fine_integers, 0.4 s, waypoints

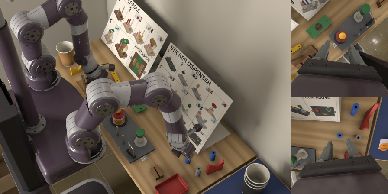R 434 -278 103, 31 10 -94, 27 -96 -1, 44. L 296 116 169, 26 -32 -91, -76 -65 1, 60. Base. Camera -166 -949 1504, 34 55 -76, 85 -53 -1
43396,-27752,10304,-30157,-4182,-5086,4356,29559,11647,16907,26324,-12191,5707,5995,0,0,0

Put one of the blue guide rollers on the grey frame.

43966,-27490,9459,-30094,-4262,-5236,4356,31784,27053,19623,29564,-6466,5311,5995,4,-2,0
